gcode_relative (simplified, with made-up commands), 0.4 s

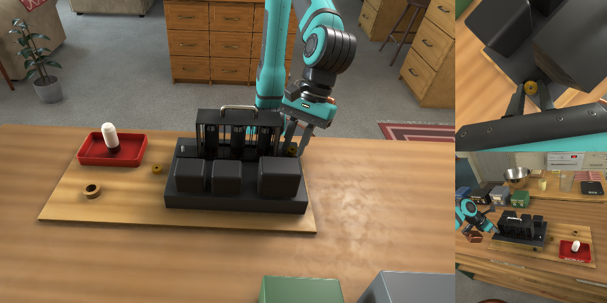R 570 85 81, 36 -15 -92, -40 -92 0, 24. Base. Camera 1117 36 547, -72 -14 -68, -21 98 2

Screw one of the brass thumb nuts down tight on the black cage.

G91 G1 X3.3 Y1.9 Z0.0 A0.0 B0.2 C-41.1 S0.2
